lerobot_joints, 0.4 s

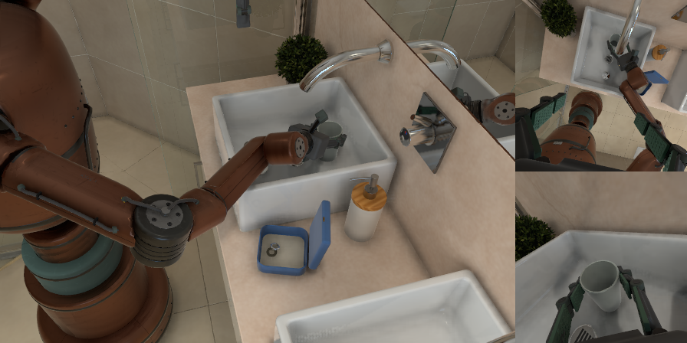R joints 63 49 -69 86 52 -19 -153, 832 -106 953, 67 56 -48, 64 -77 0, 65. L joints 141 18 -102 44 144 -103 53, 582 -88 1341, 0 0 -100, 0 -100 0, 138. Torso joints 397. Camera 426 -911 1749, 16 66 -73, 97 -24 0
{"right_j1.pos": 63.3, "right_j2.pos": 49.3, "right_j3.pos": -69.3, "right_j4.pos": 85.6, "right_j5.pos": 51.5, "right_j6.pos": -18.7, "right_j7.pos": -152.8, "right_grip.pos": 47, "left_j1.pos": 140.8, "left_j2.pos": 17.7, "left_j3.pos": -102.2, "left_j4.pos": 43.8, "left_j5.pos": 144.0, "left_j6.pos": -102.6, "left_j7.pos": 53.0, "left_grip.pos": 100, "t1.pos": 396.8}

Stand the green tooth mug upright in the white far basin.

{"right_j1.pos": 63.1, "right_j2.pos": 49.3, "right_j3.pos": -69.4, "right_j4.pos": 85.4, "right_j5.pos": 51.7, "right_j6.pos": -18.3, "right_j7.pos": -153.0, "right_grip.pos": 65, "left_j1.pos": 140.8, "left_j2.pos": 17.7, "left_j3.pos": -102.2, "left_j4.pos": 43.8, "left_j5.pos": 144.0, "left_j6.pos": -102.6, "left_j7.pos": 53.0, "left_grip.pos": 100, "t1.pos": 396.6}
